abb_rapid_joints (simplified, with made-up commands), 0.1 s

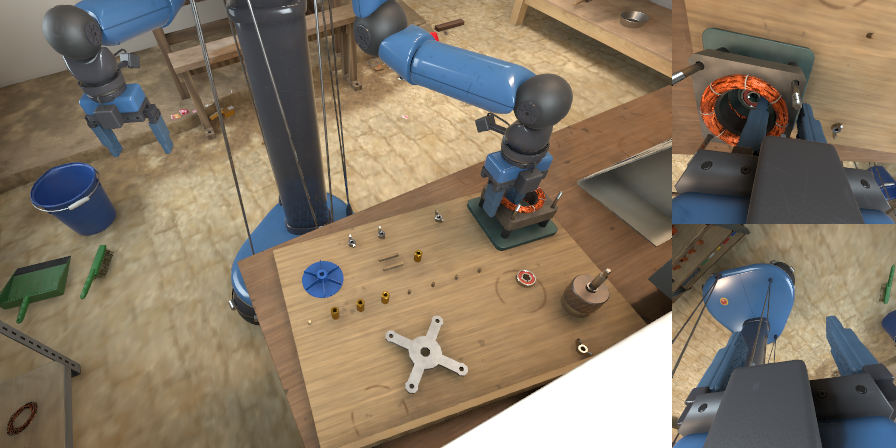R joints 12 -35 138 0 -103 -12, 215 -245 158, 0 0 -100, 0 -100 0, 94. L joints 40 -1 97 0 -95 -25, 346 444 72, 1 1 -100, 27 -96 -1, 36. Torso joints 801. Base. Camera 812 155 635, -62 -3 -79, 3 100 -6
T_ROB_R: MoveAbsJ [12.3,-35.3,138.1,0.1,-102.7,-12.3], v10, fine, tool0;
T_ROB_R: g_MoveTo 94.0;
T_ROB_L: MoveAbsJ [40.5,-1.2,96.6,-0.4,-94.6,-25.0], v10, fine, tool0;
T_ROB_L: g_MoveTo 35.6;
Set_torso [801.3];
Set_base [0.0,0.0,0.0];

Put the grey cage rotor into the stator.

T_ROB_L: MoveAbsJ [40.4,-1.3,97.3,-0.6,-95.3,-25.0], v30, fine, tool0;
Set_base [-0.2,0.0,0.0];
